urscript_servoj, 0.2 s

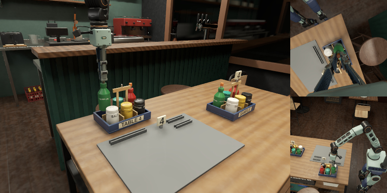R joints -22 26 4 99 -3 55 35, 483 208 217, 1 0 -100, 14 99 0, 14. Torso joints 437. Base. Camera 181 -465 416, 57 73 -37, 79 -61 2
servoj([-0.3793, 0.4564, 0.0725, 1.7241, -0.0484, 0.9532, 0.6105])
rq_move(230)
set_torso([0.437])
set_base([0.000, 0.000, 0.0000])

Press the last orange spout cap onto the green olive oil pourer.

servoj([-0.3789, 0.4547, 0.0725, 1.7245, -0.0483, 0.9544, 0.6099])
rq_move(255)
